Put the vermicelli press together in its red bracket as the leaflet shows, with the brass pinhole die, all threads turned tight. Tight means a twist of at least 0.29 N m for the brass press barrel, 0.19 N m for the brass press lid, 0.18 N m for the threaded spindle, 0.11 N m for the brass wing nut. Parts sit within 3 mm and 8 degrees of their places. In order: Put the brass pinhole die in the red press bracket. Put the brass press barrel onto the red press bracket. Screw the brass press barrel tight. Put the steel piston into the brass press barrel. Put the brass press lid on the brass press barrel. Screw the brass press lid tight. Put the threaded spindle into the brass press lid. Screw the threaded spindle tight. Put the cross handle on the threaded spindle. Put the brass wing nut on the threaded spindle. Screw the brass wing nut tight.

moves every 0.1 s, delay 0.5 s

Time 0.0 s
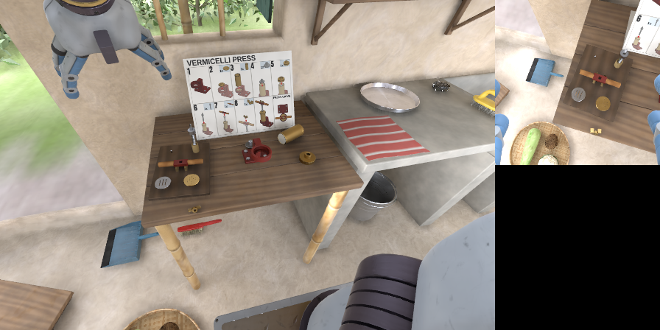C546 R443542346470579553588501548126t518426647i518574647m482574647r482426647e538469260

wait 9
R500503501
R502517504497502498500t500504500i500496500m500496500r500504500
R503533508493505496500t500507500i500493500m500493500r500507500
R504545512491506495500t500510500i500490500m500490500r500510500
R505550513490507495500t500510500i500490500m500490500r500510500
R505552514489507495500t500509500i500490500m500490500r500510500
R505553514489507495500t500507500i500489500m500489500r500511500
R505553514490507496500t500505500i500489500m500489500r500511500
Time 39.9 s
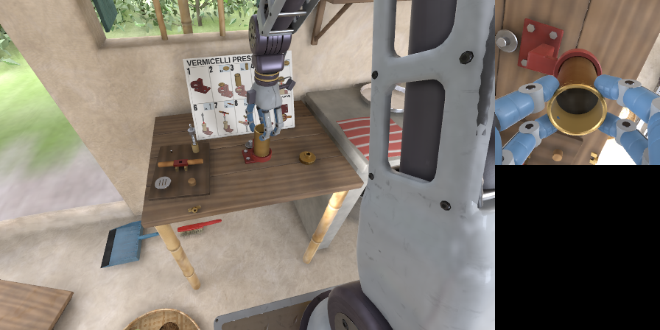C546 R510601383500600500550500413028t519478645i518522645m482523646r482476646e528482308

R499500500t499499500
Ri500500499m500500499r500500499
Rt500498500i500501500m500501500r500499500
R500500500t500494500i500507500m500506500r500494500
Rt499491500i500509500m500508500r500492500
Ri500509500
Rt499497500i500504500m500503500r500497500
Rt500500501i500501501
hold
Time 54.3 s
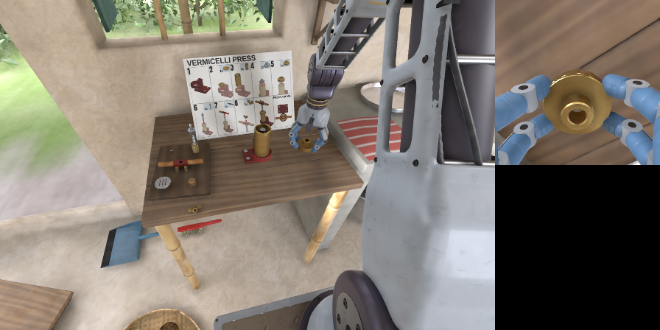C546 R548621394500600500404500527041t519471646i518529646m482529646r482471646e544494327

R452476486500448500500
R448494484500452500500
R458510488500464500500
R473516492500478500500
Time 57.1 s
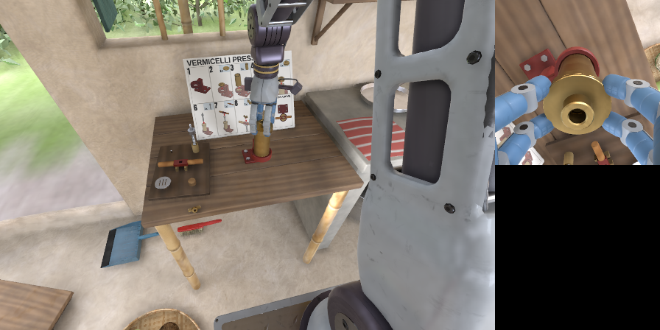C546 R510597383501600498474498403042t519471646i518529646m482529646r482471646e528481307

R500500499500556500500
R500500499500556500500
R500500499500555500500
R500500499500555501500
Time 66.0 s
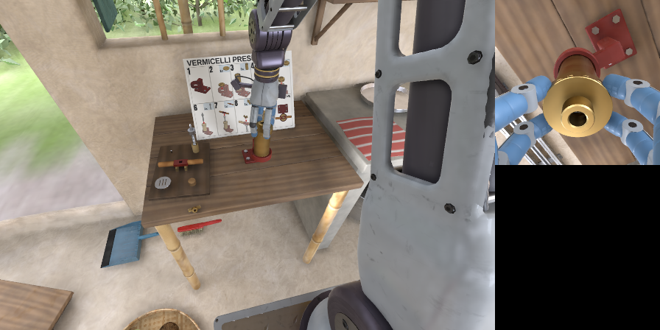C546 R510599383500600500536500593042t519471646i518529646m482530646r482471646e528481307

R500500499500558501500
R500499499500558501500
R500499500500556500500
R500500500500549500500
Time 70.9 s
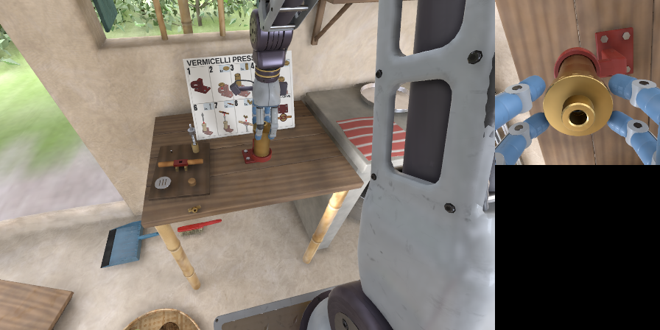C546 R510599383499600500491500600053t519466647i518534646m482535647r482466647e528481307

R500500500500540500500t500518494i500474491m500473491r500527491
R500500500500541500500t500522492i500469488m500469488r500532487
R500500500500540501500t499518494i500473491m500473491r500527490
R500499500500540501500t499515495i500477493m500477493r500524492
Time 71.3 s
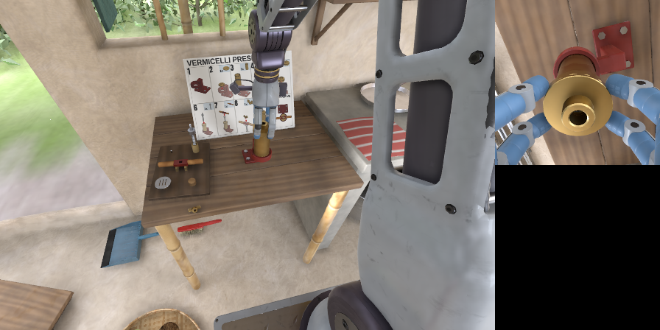C546 R510599383500600501506499600046t519469647i518531647m482532647r482469647e528481307

R500499500500540500500t499514496i500479494m500479494r500521493
R500499500500538500500t499513496i500480494m500480494r500520494
R500499500500535501500t499512497i500481495m500481495r500519495
R501499500500528501500
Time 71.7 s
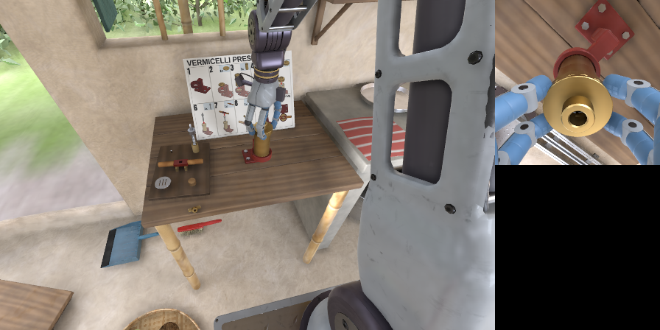C546 R510599383501600500561499580041t519472646i518529646m482529646r482472646e528481307

R501499500500520500500m500482495
R500499500500516500500i500482495
R500499500500516501500r500519494
R500499500500516501500
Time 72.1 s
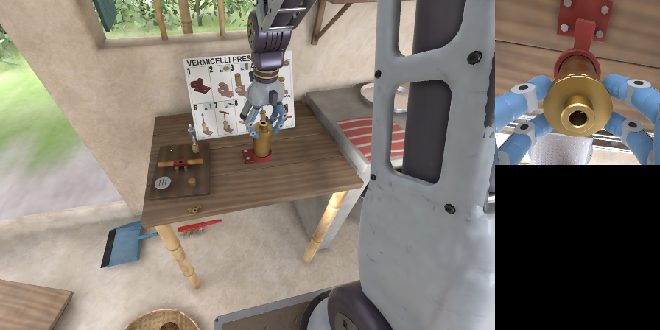C546 R510599383501600500595499532042t519471646i518529646m482529646r482471646e528481307

R500499500500516500500
R500499500500516500500
R500499500500516500500
R500499500500516500500
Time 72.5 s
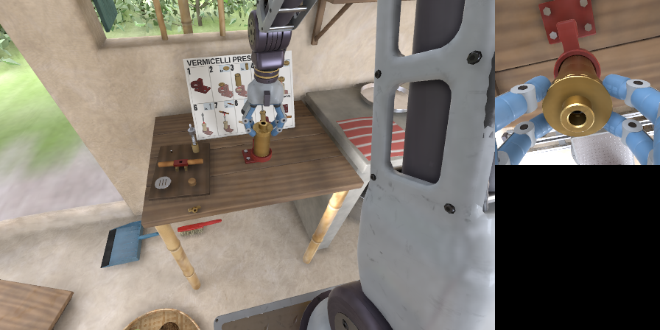C546 R510599383501600500600499498042t519471646i518529646m482529646r482471646e528481307

R500499500500516501500
R500499500500512501500
R500499500500508500500
R500500500500499500500
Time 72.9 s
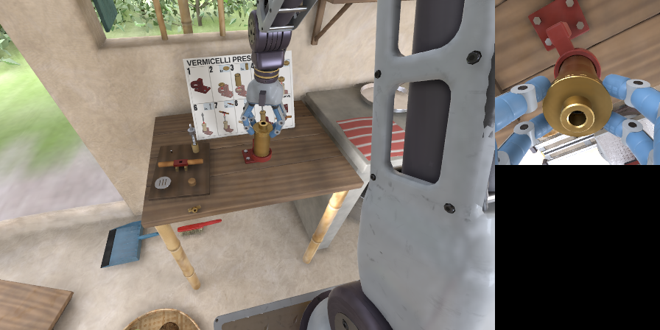C546 R510599383500600500597500474042t518471646i518529646m482529646r482471646e528481307

hold
hold
hold
hold
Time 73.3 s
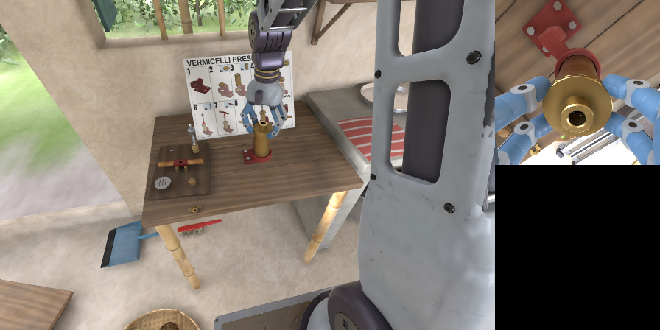C546 R510599383500600500589500455042t518470646i518529646m482529646r482471646e528481307

Rt500510498i500486497m500486497r500515496
Rt500504499i500495499m500494499r500506499
R500499500t500499500i500501500m500501500r500499500
hold
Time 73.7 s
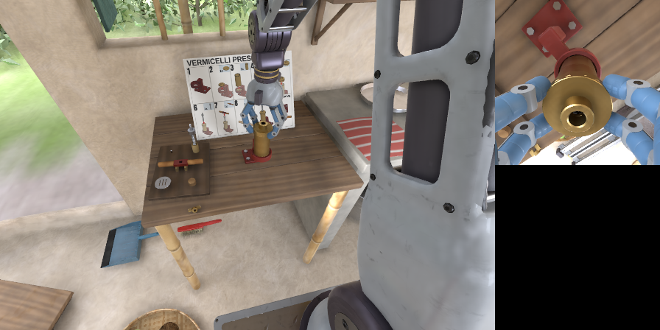C546 R510599383500600500590500456044t519470646i518530646m482530646r482470647e528481307

Rt500499500m500501500
Ri500501500r500499500
Rt500498500i500502500m500502500r500498500
Rt500495500i500505500m500505500r500495500
Ri500505500m500506500r500495500
Rt500497500i500503500m500503500r500497500
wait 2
R500499500
R498489501500499500500
R493478502500497500500
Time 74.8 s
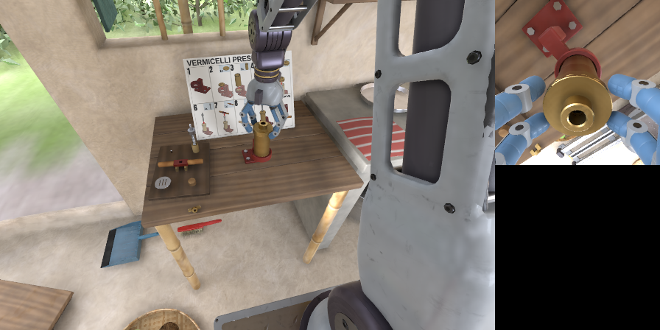C546 R510599383500600500590500456054t519465646i518535646m482535646r482465647e528481307

R479472506500490500500
R463472512500483500500
R453477515500478500500
R449483516500476500500
R448496516500475500500
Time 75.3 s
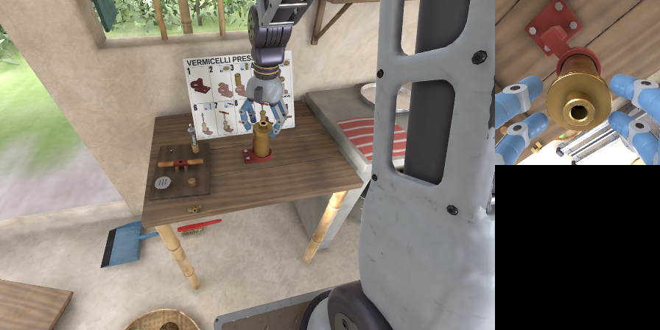C546 R510596383500600500590500457056t519464646i518536646m482536646r482464647e528481306

R448510516500474500500
R451522516500474501500
R454530515500475501500
R457535514501476501500
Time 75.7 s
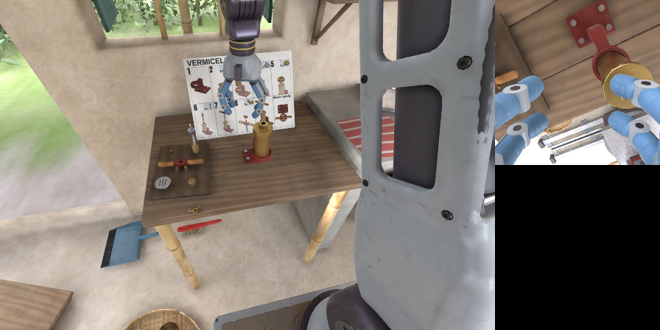C546 R493585389500600500598500482056t519464646i518536646m482536646r482464647e524481306

R460537513501477501500
R467533511500481500500
R475527509500485500500
R486515505501491501500
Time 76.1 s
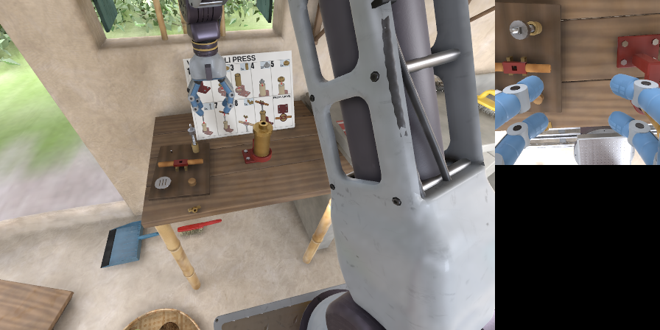C546 R471590396500600500598500521056t519464646i518536646m482536646r482464647e512490316

hold
R500500500
hold
R500501500t500501500i500499500m500499500r500501500
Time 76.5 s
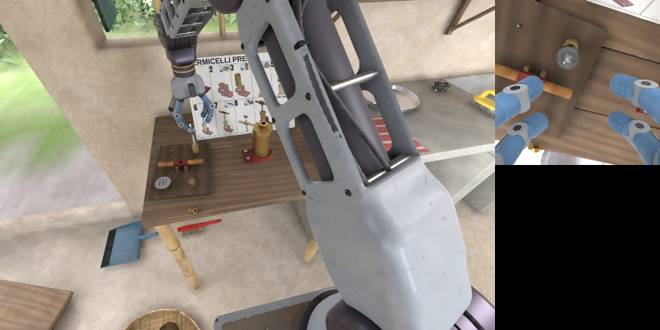C546 R455605401501600499586500551056t519464646i518536646m482536646r482464647e500502326

R500508500t500505500i500495500m500495500r500505500
R501518501t500508500i500492500m500492500r500508500
R501523501t500510500i500490500m500490500r500505500
R501522500t500505500i500496500m500496500r500505500
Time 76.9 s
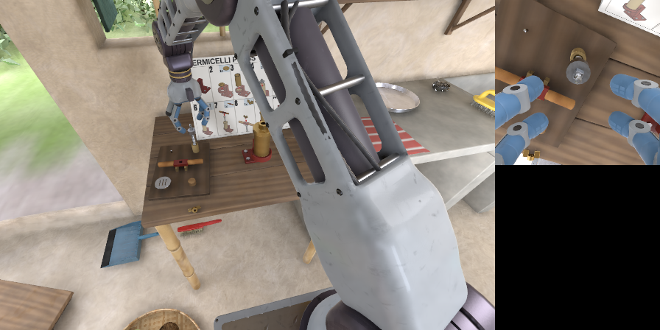C546 R453608402500600500583500555056t519464646i518536646m482536646r482464647e498506328

R500514500t500504500i500496500m500496500r500505500
Rt500504499i500494499m500494499r500508498
Rt500501500i500500501m500500501r500501500
R500500500t500501500i500499500m500498500r500502500
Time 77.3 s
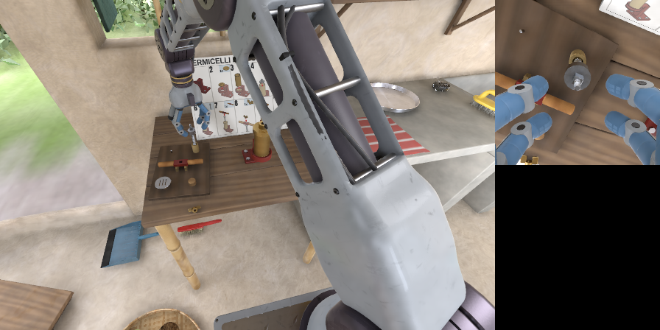C546 R453613402500600500584500555045t519470647i518531646m482531646r482469647e498507329

Rr500499501
R500500500499500500500t500504500i500496500m500496500r500504500
Rt500507500i500493500m500493500r500507500
R500501500500500499500t500504500i500491500m500496500r500505500
